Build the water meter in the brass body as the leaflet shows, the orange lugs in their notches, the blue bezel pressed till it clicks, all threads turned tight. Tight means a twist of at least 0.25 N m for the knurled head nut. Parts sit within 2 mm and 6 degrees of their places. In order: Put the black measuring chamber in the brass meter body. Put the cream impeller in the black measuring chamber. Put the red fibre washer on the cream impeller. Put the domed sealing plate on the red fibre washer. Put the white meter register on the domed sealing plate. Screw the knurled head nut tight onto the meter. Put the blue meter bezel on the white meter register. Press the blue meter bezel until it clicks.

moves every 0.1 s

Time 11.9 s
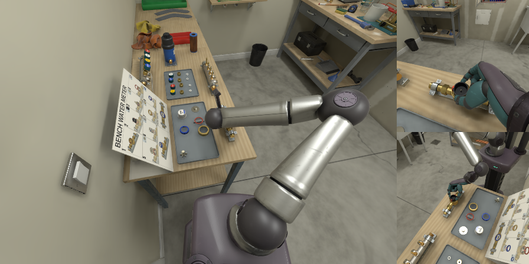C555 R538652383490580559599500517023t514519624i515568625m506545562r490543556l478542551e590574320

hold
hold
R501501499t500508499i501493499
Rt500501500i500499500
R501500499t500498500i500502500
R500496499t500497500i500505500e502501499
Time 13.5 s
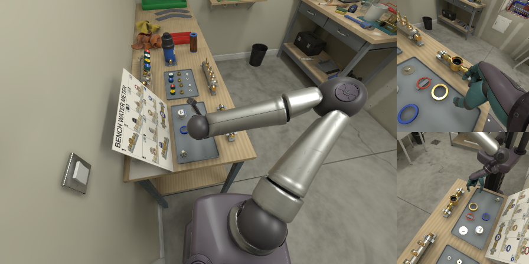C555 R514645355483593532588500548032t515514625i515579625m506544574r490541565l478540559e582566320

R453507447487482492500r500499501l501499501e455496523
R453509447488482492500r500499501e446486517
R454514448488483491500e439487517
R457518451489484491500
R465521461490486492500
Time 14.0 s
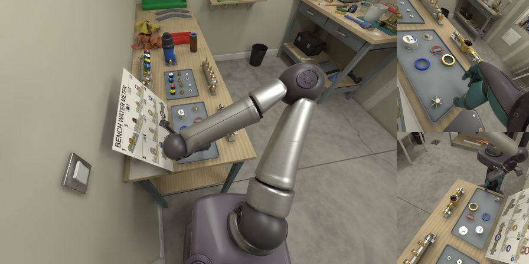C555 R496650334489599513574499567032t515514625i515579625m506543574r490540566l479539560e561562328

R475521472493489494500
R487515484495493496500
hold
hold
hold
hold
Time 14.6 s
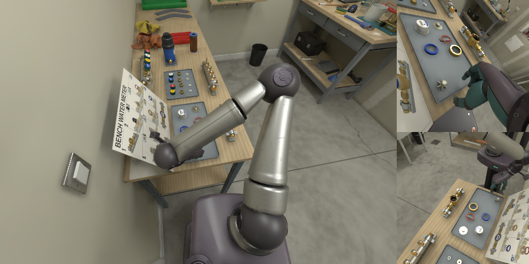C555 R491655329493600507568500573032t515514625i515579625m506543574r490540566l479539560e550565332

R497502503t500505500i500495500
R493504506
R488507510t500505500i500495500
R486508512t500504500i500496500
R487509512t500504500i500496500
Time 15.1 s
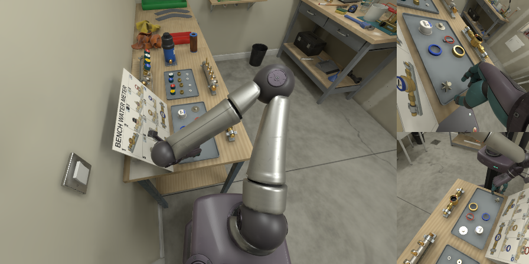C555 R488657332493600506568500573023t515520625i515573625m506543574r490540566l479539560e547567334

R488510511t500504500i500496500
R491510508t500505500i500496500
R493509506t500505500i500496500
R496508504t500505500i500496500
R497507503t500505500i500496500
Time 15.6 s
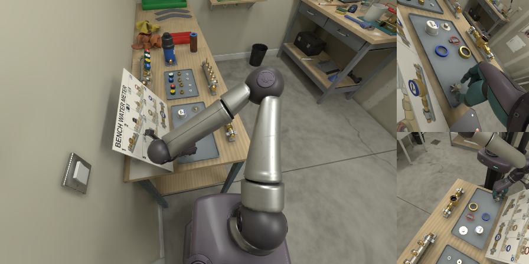C555 R484661335493600506568500573014t515527625i515568625m506543574r490540566l479539560e544570336

R499505501t500505500i500495500
Rt500505500i500495500
Rt500505500i500495500
Rt500505500i501495500
Rt500505500i501495500
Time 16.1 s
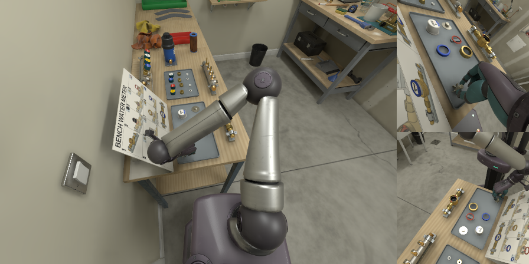C555 R484662336493600506568500573003t515534625i516561626m506543574r490540566l479539560e543570336

Rt500505500i501495500
Rt500503499i500497499
R501500499t501507497i501493497m500500498r500500498l500501498
Rt501509496i501492496m500500497r500500497l501500497
Rt500510497i501491497m500500497l501500497
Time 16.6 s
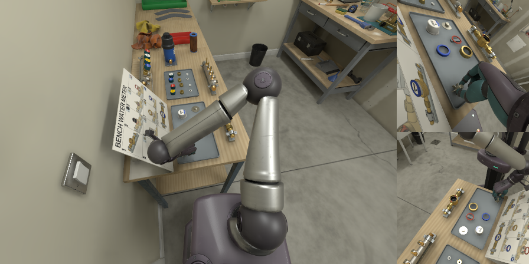C555 R484662336493600507568500573000t516536624i516559625m506543573r490540564l479539558e543570336

R502494500m500500497r500500497l501500497
R503485501m500500497r500500497e510494496
R510474508500498501500m500500497l500500498e524488490
R522467517500497501500t501509497m500500497r500500497l500500498e541483483
R535465528500496500500e557480477
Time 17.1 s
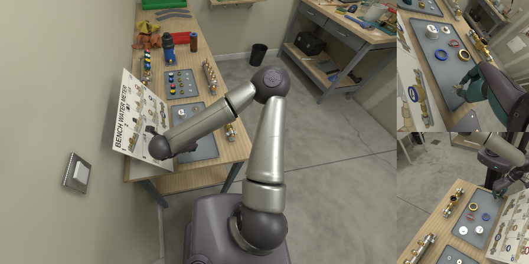C555 R486656338493600506567500574000t515537624i516559625m506543568r490540560l479539554e549567334

R546469537500496500500m500500497r500501497l500501498e566484472
R551475543501495500500e569489469
R555479546501495500500m500500497e568494466
R556481548501495500500r499501499l500501499e564498465
R556482548500495500500e559502464
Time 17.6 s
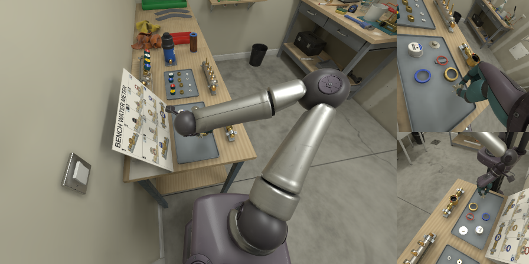C555 R505646355492600506562500578000t515537624i516559625m507544564r490541557l479540552e575563322

R556483548500495500500m500501499r499501499l500501499e553505465
R556484548501495500500e547508467
R557487547501495500500e542510470
R556491547501496500500e537513475
R550498542501496500500
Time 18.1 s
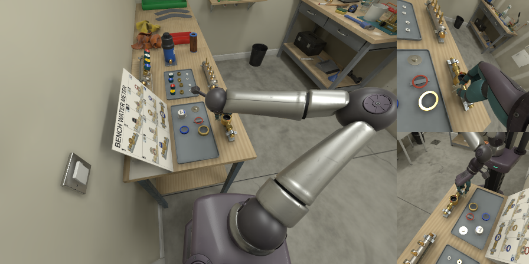C555 R527641374492600505557500582000t515537624i516559625m507545563r490542556l478541551e594566309

R539507533501497500500
R526511521
hold
hold
hold
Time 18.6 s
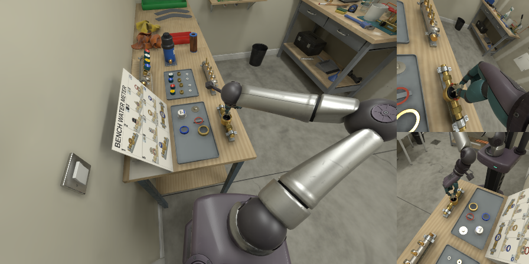C555 R537643383492599505555500584000t515537624i516559625m507545563r490542556l478541551e599570307

hold
R500506499
R500511498
R499515498
R499515498
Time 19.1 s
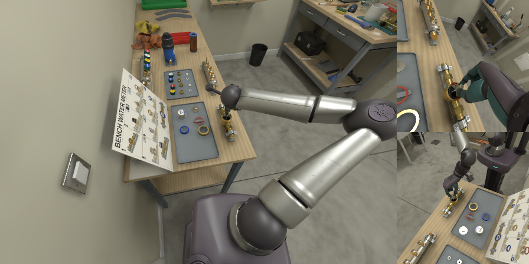C555 R537647383492599506555500584000t515537624i516559625m507545563r490542556l478541551e599571308

R499514499
R500513499
R500509499
R500505499
hold
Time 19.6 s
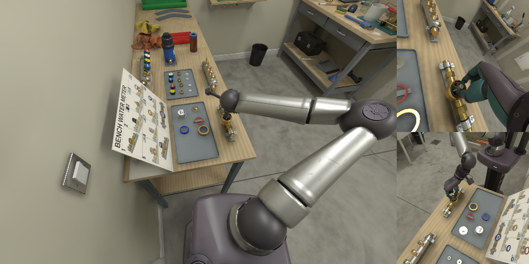C555 R537651383492599506555500584000t515537624i516559625m507545563r490542556l478541551e599573309

hold
hold
R500503499t501511496i502488496r500501500
R501507499t502521492i504478491m500500501r500500501l500500501
R501511499t504532485i506468484e502509505
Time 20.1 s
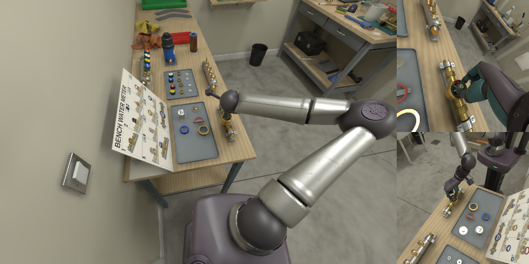C555 R537652383492599506555500584000t515537624i516558625m507545564r490542557l478541552e599573310

R500513499t504532484r500501500
R500512499m500500499l500500499
R500511499i506469483r500501499
R501510499
R501510498499500500500
hold
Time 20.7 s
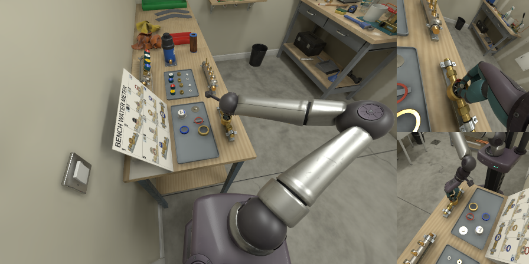C555 R537654384492599507555499584000t515538623i516558625m507545563r490543556l478541551e600575312

R501509498
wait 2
R501508498t506536480i508464479
R501507498t506537479i508463478
R501509498t506538479i508463477
R501512498
hold
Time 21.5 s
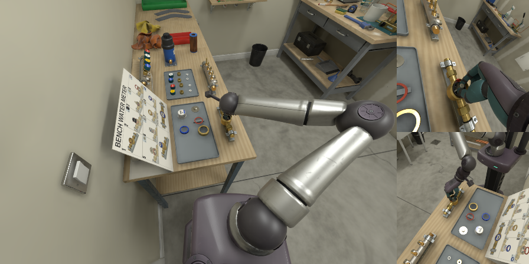C555 R537654384492599507555499584000t515538623i516558625m507545563r490543556l478541551e600575312

hold
hold
R501510498t504529486i505471485
R501508498t501511496i501489496
R501505498t500499500i500501500
R501500499t500497500i499503500
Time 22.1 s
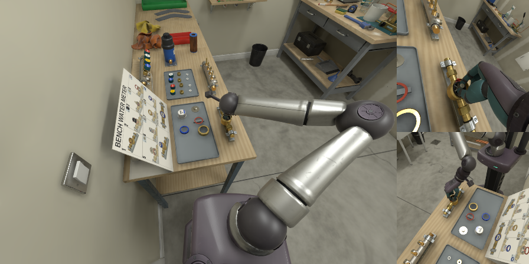C555 R537655383492599506555500584000t514537624i516558625m507545563r490543556l478541551e600575311

R500489499501500502500t501496500i500506500
R496479499503500505500t501481500i499519500m500501503r500498503l501499504
R483475497506500510500t502466499i500535499m500499504r500499503l501499503e507498490
R468478495509500514500t501467500i500531500m500499508r500498506l501498506e506505497
R454490495511500518500t500481500i500517500m500499508r500500504l500500503e503514508
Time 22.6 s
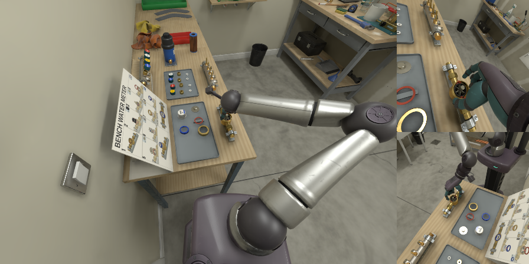C555 R533649383483598511555500584046t516506624i516591625m507544568r490541560l478540555e601574308

R447502495513500519500i499503500r500500504l500500503e499522518
R445515495513500520500r500500502e497530525
R449524495513499520500r500500502l500500502e496538528
R461528496511500517500m500500501r500500502e500539524
R475526496508499513500l501500501e503536516
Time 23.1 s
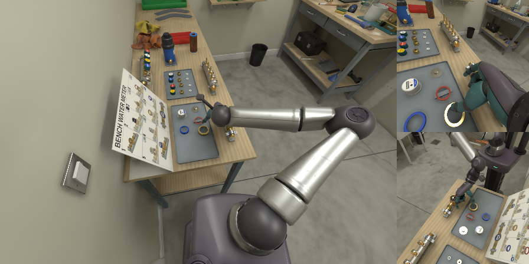C555 R512653382459587527555500584054t515500624i515593625m507544574r490541565l478540559e600585317

R487519497505500508500r500499501e502527510
R495510498l501499501e502514504
hold
hold
hold
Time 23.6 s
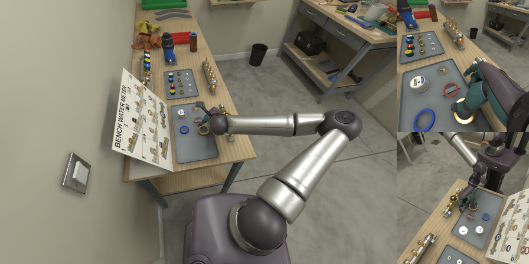C555 R509658382453583530555500584054t515500624i515593625m507544574r490540566l479539560e601592319

hold
R495504503t500506500i500493500
R489508507
R484514510t500506500i501493500
R483517511t500506500i501493500
R487518508t500505500i500494500
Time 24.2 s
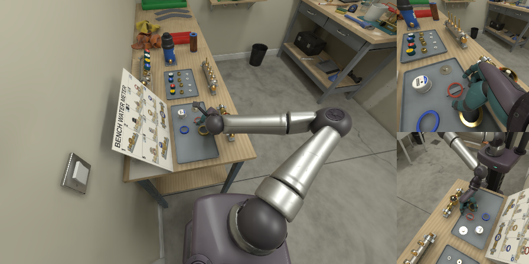C555 R505661384453583530555500584042t515507624i515584625m507544574r490540566l479539560e597594324

R490516506t500505500i500494500
R494514503t500504500i500495500
R496511502t500504500i500495500e498513506
R498508501t500504500i500496500e499511504
Rt500504500i500496500e500507502
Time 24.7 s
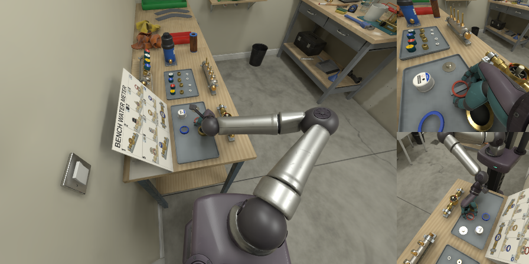C555 R502667386453583530555500584031t515513624i515576625m507544574r490540566l479539560e594599327

Rt500504500i500496500
R500501499t500505500i500496500
Rt500501500i500501500
Rt500505500i500496500m500500499l500500499
Rt500510499i501492499m500500497r500500497l500500497
Rt500512498i501489498l501500497
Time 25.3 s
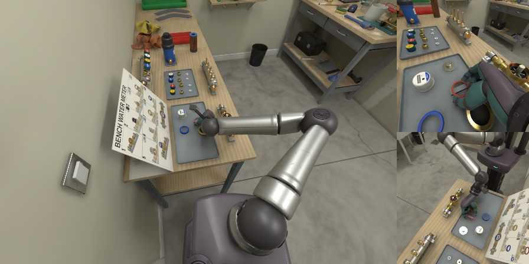C555 R502667386453583530555500584028t516515624i515573625m507544572r490540564l479539558e594599328

R500497499m500500497r500500497
R501489499500501500500t500513499i501489498m500500497r500500497l501501497
R506477498500505500500m500500497
R515465497500509500500m500500497r500500497l500500498
R527460495501513500500m500500497r500501497l500500498e511475483
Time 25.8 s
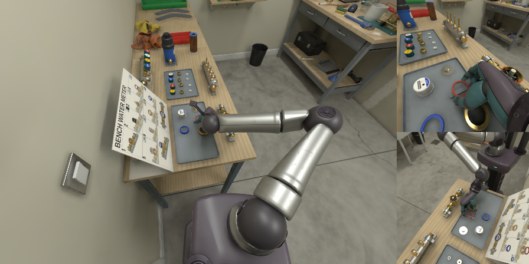C555 R504660386455583533559500581027t515516625i515573625m507544568r490540560l479540554e594595326

R541462494501515500500e517476475
R551466492500517500500i501488498m500500497r500501498l500501498e523480469
R557470492500518500500
R559475491500518500500m500501497r500501498
R559480491500517500500e523485462
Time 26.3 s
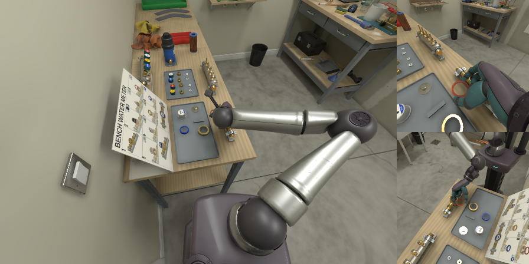C555 R525648384464583543576500565027t515516625i515573625m507544563r490542557l479541552e603586314

R551490492500515500500t500508499i501492499r499501499l500501499e520492469
R538503494500513500500t500505499i501495499m500500501l500501500e513500482
R523510496500509500500m500500502r500500501l500500501e506504494
Rt500506499i500494499m500500503r500500502
Rt500508499i500493499
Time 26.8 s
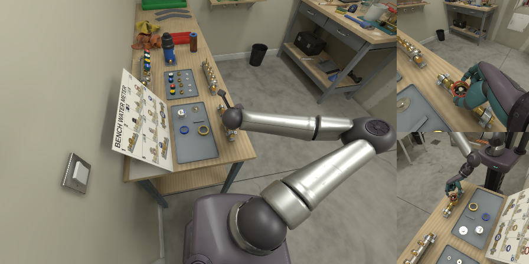C555 R537649382470583547585500553028t515516624i515573625m507545565r490542558l478541552e608585307

R501501499i501492499m499500500
Rt500510499i501490498m500500498r500501499l500500499
Rt501511499i502489498r500501498l500501499
Rt501512499i501488498m500500498
hold
R501501499
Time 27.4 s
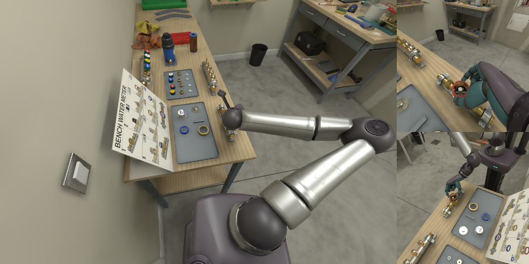C555 R537649382470583547585500553028t515516625i515573625m506545563r490543557l478542551e608586307

R501505500t501512498l501500499
R502509500t501508499i501492499
R501511500t501505499i501495499m500500501l501500500
R501509500m500500502r500499501l500499502
R500505499t500506499i501494499m500500503r500499502
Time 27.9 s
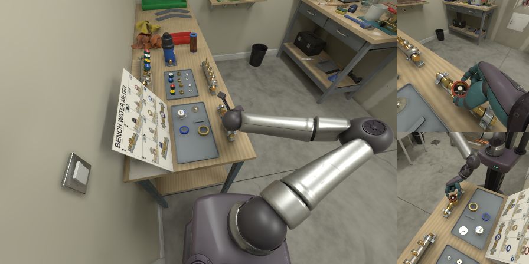C555 R538652383470583547585500553029t516515624i515573625m506545564r490543557l478542551e608587308

Rt500508499i501493499m500500502
Rt500509499i501492499m501500500
R500500499t500510499i501490498m500500498r500501499l501501499
Rt500511499i501489498r500501498
Rt500509499i501492498m500500499l500500499
R500500499t500503500i500497500m500500501r500499500l500499500
Rt500499500i500501500r500499501l500499501
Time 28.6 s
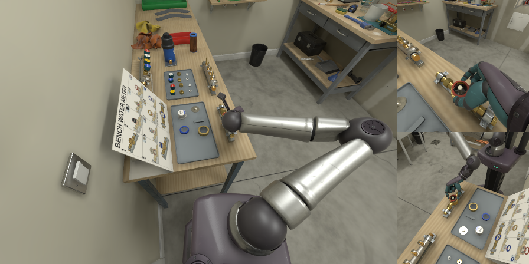C555 R538653383470583547585500553028t516516624i515573625m506545564r490543557l478541552e608587308

R500499499t500497500i500503500
R500496499t500495500i500505500r500500501l500500501
R498487500501501500500t499494500i500509500m500499504r500499504l500500503
R494478502502503500500t499497500i500506500m500500506r500499504e494492503
R479476508503505501500t500501500m500500506r500500504l500499502e483492519
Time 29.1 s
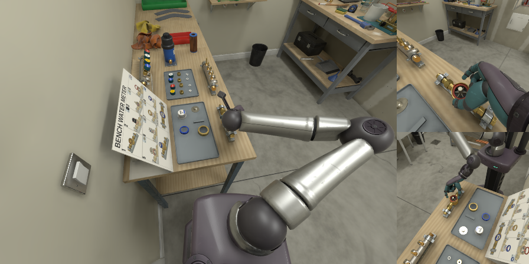C555 R538650383470583548585500552038t515510624i515582625m506544568r490541561l478540555e608586308

R464481514504508502500t500502500m500500505r500501503l500500502e468497538
R449491520505509503500r500500502l500500503e453503554
R441501523506510503500r500500502l501500502e444509560
R438509525507511503500m500500501l501500502e437515560
R438514525507511503500r500499501e432520556
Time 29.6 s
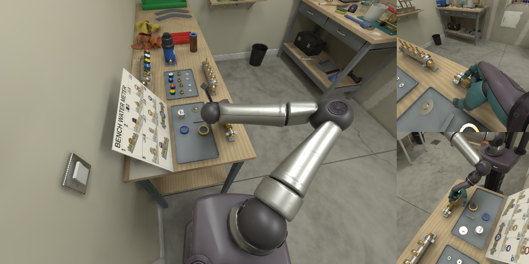C555 R520646391474578557591500542037t515511624i515582625m506544573r490541565l479540558e591587326

R441520523507511503500r500499501l500499501e432524549
R446524521506510502500e435526541
R458527515505508502500r500500501l500499501
R472525510504506501500
R486518504503504501500
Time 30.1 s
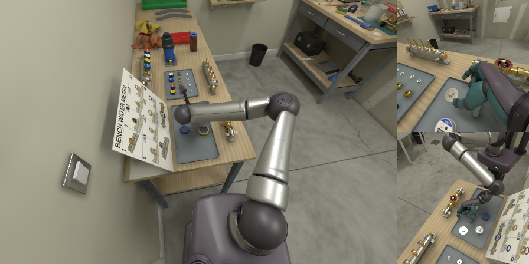C555 R501656399480573565595500530037t515511624i515582625m506544574r490540566l478539559e568596342

hold
R499503500
hold
hold
hold
R511489494499499500500t500512500i500488500
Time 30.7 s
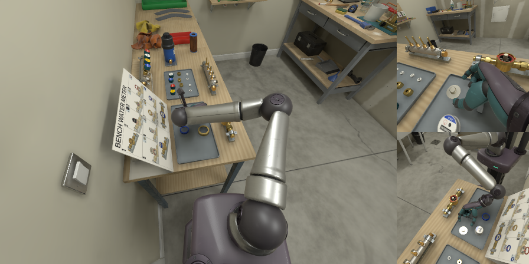C555 R499658400481572567596500528037t515511624i515582625m506544574r490540566l478539560e565598343

R522479488498499499500
R538467481496498499500t500511500i500488500e540476478
R549463475495498498500t500503500i500495500e552472469
R558466471494498498500t500502500i500497500e559474461
R563474468494498498500t500499500e561477455
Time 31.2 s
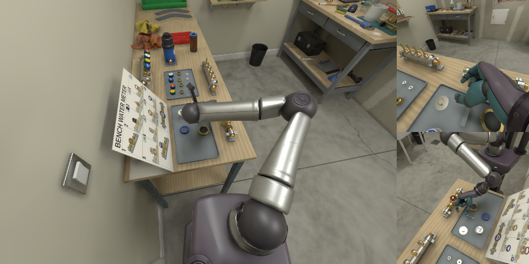C555 R512647393480575563595500530018t515524625i515568625m506544574r490540566l478539560e580589334

R564489467493497498500t500507498i501491498m500500499r500500499l501500499e560484451
R563502468494497498500t500503500i500499500m500500501r499500500l501500500e556491450
R553511472494498498500t500508498i500493498m500500499r500500499l500500499e545497457
R540513478t500499501i499504501m500500501r500500501l500500501e533501467
R524509486497499499500
